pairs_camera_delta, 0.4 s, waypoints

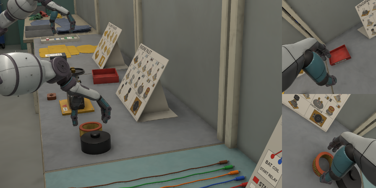R -204 103 1494, 3 95 32, 96 -12 26, 96, tips 22 0 153, 34 116 154, 9 117 154. L -451 -366 2144, 3 95 32, -95 12 -29, 70, tips 21 -13 153, 34 -103 155, 9 -103 154. Base. Camera 628, -3 -95 -31

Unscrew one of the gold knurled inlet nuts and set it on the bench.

R: position x=-1 y=-18 z=-6 rotation rx=-0.1 ry=+0.0 rz=+0.2 grip=+1 thumb thumb_x=+0 thumb_y=+0 thumb_z=+0 middle middle_x=+0 middle_y=+0 middle_z=+0 | L: position x=+0 y=+0 z=+0 grip=+1 thumb thumb_x=+0 thumb_y=+0 thumb_z=+0 index index_x=+0 index_y=+0 index_z=+0 middle middle_x=+0 middle_y=+0 middle_z=+0 | base forward=+0 left=+0 turn_left=+0.0
